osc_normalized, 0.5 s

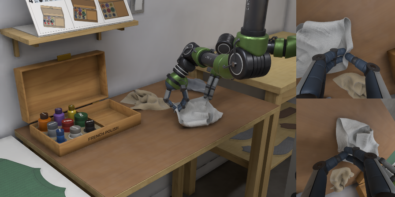R 410 5 897, -4 47 -88, -50 75 42, 0, tips 0 -4 141, 12 5 144, -12 6 144. L 430 178 884, -2 -2 -100, 50 87 -3, 0, tips 0 7 141, 12 -8 144, -12 -11 145. Base. Camera -589 1193 1527, 70 -60 -39, -64 -77 1

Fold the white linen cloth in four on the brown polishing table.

[0.000, 0.000, 0.016, 0.000, 0.000, 0.000, 1.00, 0.000, 0.000, 0.000, 0.000, 0.000, 0.000, 0.000, 0.000, 0.000, -0.001, -0.002, 0.019, 0.000, 0.000, 0.000, 1.00, 0.000, 0.000, 0.000, 0.000, 0.000, 0.000, 0.000, 0.000, 0.000, 0.000, 0.000, 0.000]
